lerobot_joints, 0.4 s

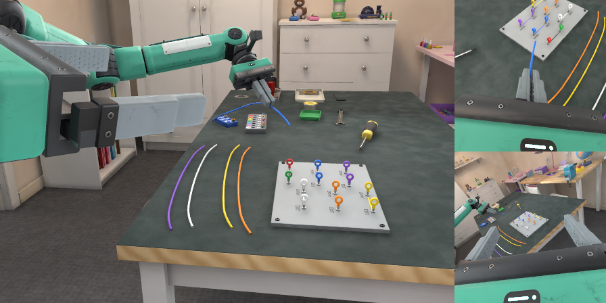R joints 34 25 -20 129 -111 60 5, 524 -40 1064, 41 90 -13, 88 -43 -21, 110. L joints -23 67 41 72 114 -82 96, 453 727 871, 59 -53 -61, -73 -67 -13, 3. Torso joints 541. Camera 691 -323 1121, -30 89 -34, 95 31 -2
{"right_j1.pos": 33.5, "right_j2.pos": 25.1, "right_j3.pos": -19.8, "right_j4.pos": 129.3, "right_j5.pos": -110.8, "right_j6.pos": 60.0, "right_j7.pos": 4.7, "right_grip.pos": 100, "left_j1.pos": -22.6, "left_j2.pos": 66.6, "left_j3.pos": 40.7, "left_j4.pos": 71.8, "left_j5.pos": 114.4, "left_j6.pos": -82.4, "left_j7.pos": 96.0, "left_grip.pos": 3, "t1.pos": 540.8}

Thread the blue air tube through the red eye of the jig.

{"right_j1.pos": 33.7, "right_j2.pos": 25.1, "right_j3.pos": -19.7, "right_j4.pos": 129.3, "right_j5.pos": -110.7, "right_j6.pos": 60.1, "right_j7.pos": 4.9, "right_grip.pos": 100, "left_j1.pos": -2.9, "left_j2.pos": 67.3, "left_j3.pos": 13.8, "left_j4.pos": 59.0, "left_j5.pos": 121.3, "left_j6.pos": -86.1, "left_j7.pos": 78.9, "left_grip.pos": 4, "t1.pos": 539.4}
